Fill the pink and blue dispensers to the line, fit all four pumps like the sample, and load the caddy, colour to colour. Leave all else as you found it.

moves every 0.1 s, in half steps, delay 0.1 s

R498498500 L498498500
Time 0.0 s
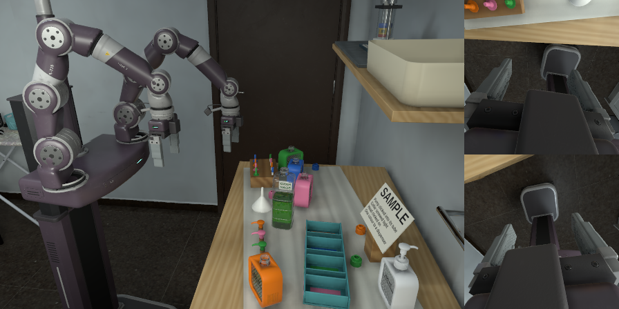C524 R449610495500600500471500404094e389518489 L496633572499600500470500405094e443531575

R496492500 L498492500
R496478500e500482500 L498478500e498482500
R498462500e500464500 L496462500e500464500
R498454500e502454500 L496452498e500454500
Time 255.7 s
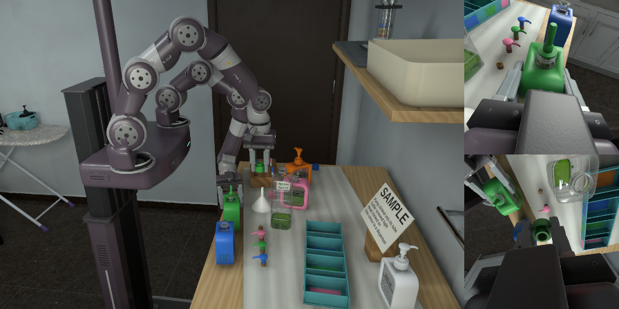C524 R518626507502600502599498487031e469519496 L494666517507534406400501493058e506579570

R419542540498418502500
R431550532496428500500
R443552525496438500500
R462552515498456500500
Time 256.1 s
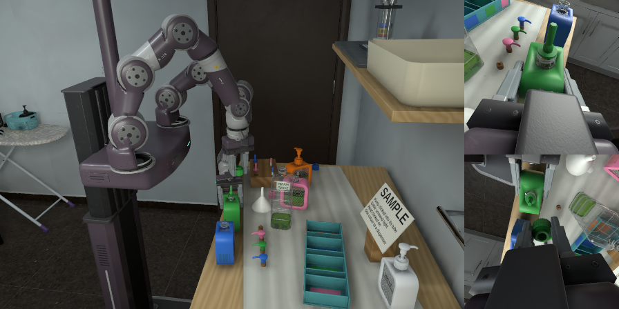C524 R502635515500600502590499544031e465519501 L494666517507534406400501493058e506579570

R478548510498472500500
R490530504500486498500
hold
R498498500500500500500
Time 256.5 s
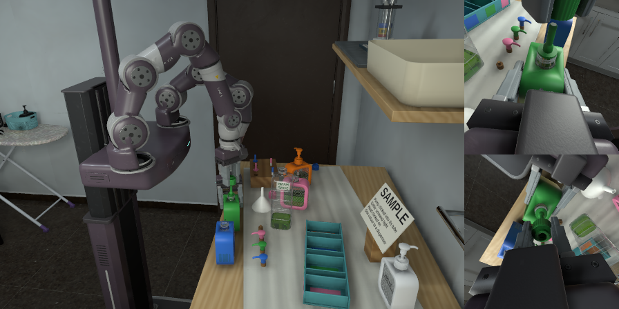C524 R496644518500600500577500564031e468524506 L495666517507534406400501493058e506579570

hold
hold
hold
hold
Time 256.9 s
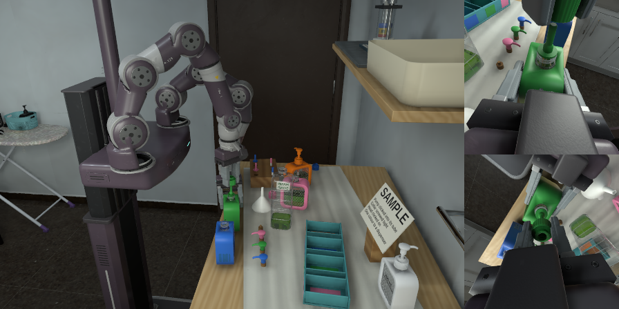C524 R496644518500600500577500564031e468524506 L494666517507534406400501493058e506579570

hold
hold
hold
R496504500
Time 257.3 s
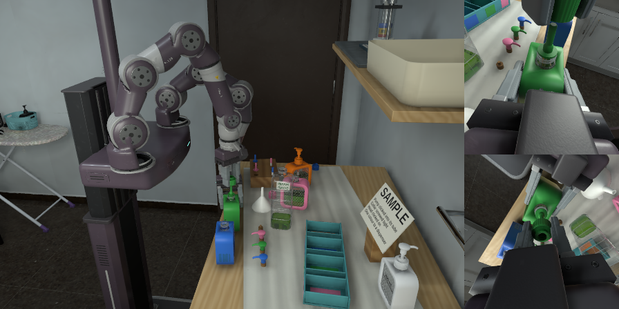C524 R496644518500600500577500564031e468524506 L494666517507534406400501493058e506579570

R494512500
R496522500
R498528500
R498532500
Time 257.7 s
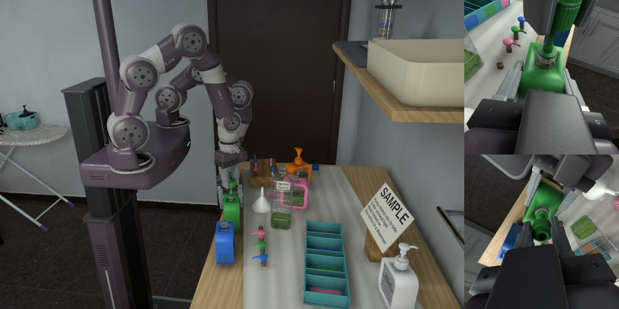C524 R496647518500600500577500564031e469526507 L494666517507534406400501493058e506579570

R498530500
R498528500500500498500
R498524500500492498500
R496516500500454498500
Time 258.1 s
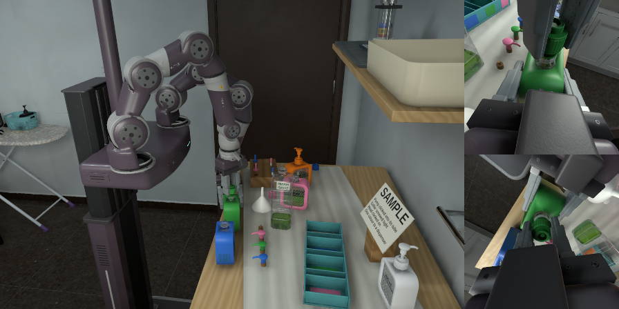C524 R496653518500600500577500564031e473531508 L494666517507534406400501493058e506579570

R496512500500412500500
R498514498498388500500
R500504500500392500500
R498498500500432500500
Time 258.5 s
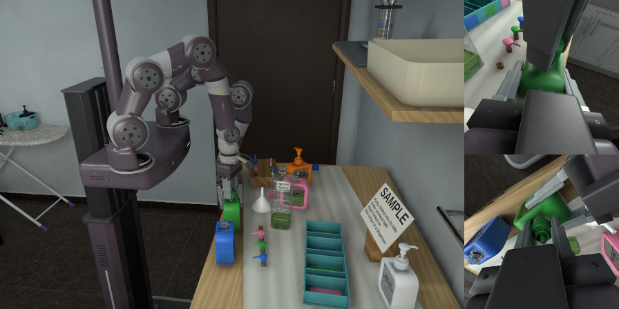C524 R496656518500600500534500594031e475533509 L494666517507534406400501493058e506579570

hold
R498498500
hold
hold
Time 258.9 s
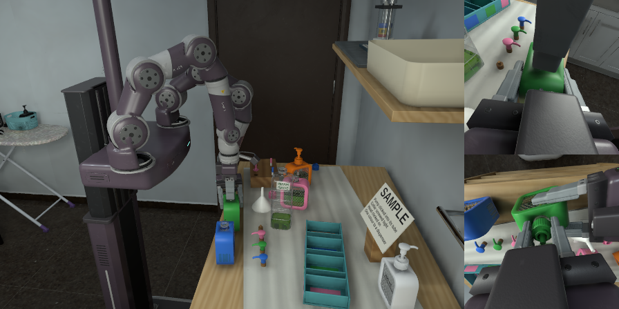C524 R496656518500600500504500600031e475533509 L494666517507534406400501493058e506579570

R498502500
R498506500500506500500
R500504500500546500500
R500500500502590498500
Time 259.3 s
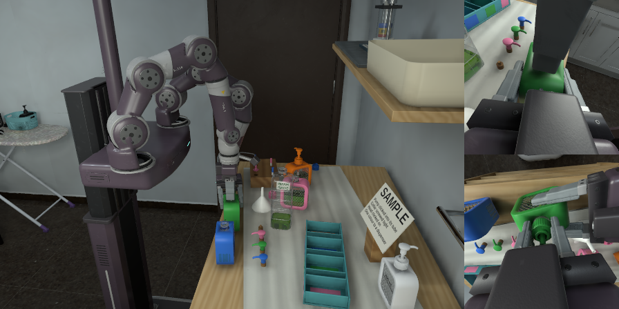C524 R496657518500600499506501600031e475534510 L494666517507535406400501493058e506579570

R500502500502614498500
R500500500500620498500
R500500500500618498500
R500500498502618498500 L498500500498500502500
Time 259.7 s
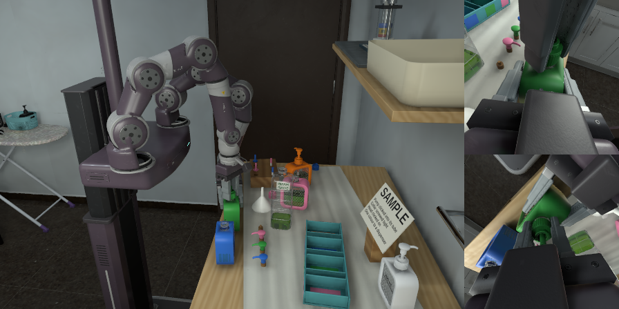C524 R496657518500600499571501570031e475534510 L495666517507535407400501493058e506579570

R500500498502618498500
R500500498502620498500
R498500498502618498500
R498500498502618496500
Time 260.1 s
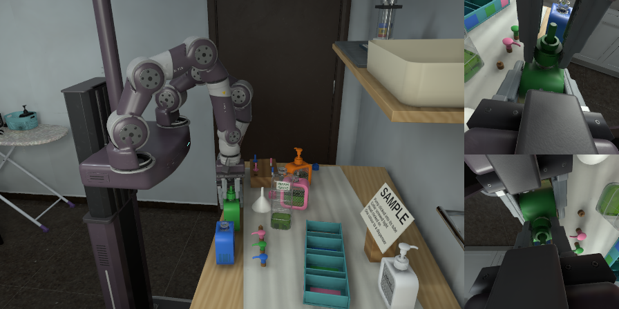C524 R496658518499600499600501492031e476534510 L495667517507535407400501493058e506579570

R498500496502618496500
R498500496502620498500
R498500498500620498500
R496500498500618498500
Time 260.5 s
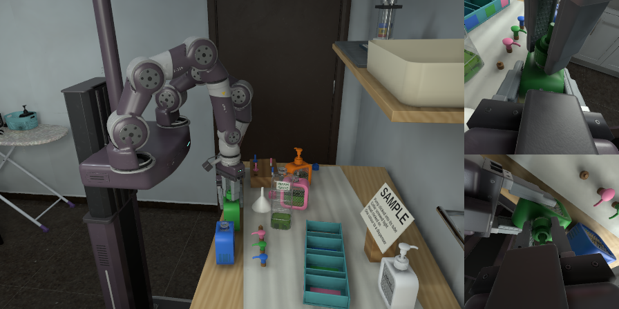C524 R496658518500600500559500420031e476534509 L494667517507535407400502493058e506579570

R496500498502618498500
R496500498502618498500
R496500498500618498500
R496500500502618498500
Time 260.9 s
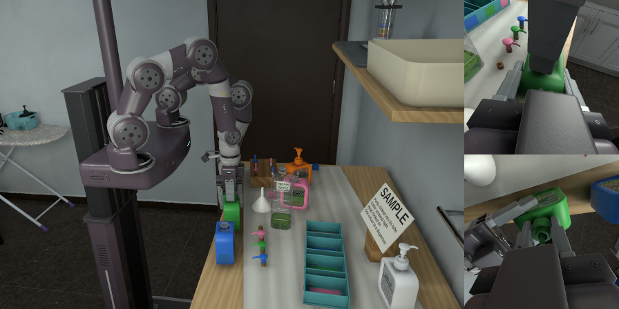C524 R496658518500600499478499402031e476534509 L494667517507535407400502493058e506579570

R496500500502620498500
R496500500502618498500
R496500502502618498500
R496500502500618498500
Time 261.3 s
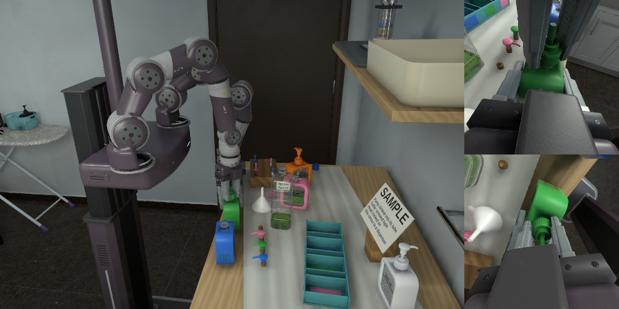C524 R496658518499600499412499452031e476534509 L494667517507535407400502493058e506579570

R498500502500620498500
R498500502502620496500
R498502502502620496500
R498502502500610496500
